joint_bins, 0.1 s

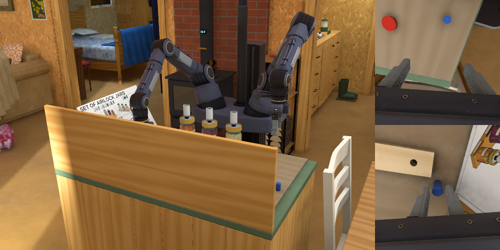R joints -2 55 -10 75 -15 51 -9, 578 -235 46, 0 0 -100, 26 -97 0, 27. L joints 36 12 21 116 -30 52 -78, 363 342 161, 0 0 -100, -99 -17 0, 92. Torso joints 590. Base. Camera 1903 857 783, -79 -50 -35, -52 85 -3

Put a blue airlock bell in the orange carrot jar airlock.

128 128 128 128 128 128 128 0 128 128 128 128 128 128 128 214 128 128 128 128
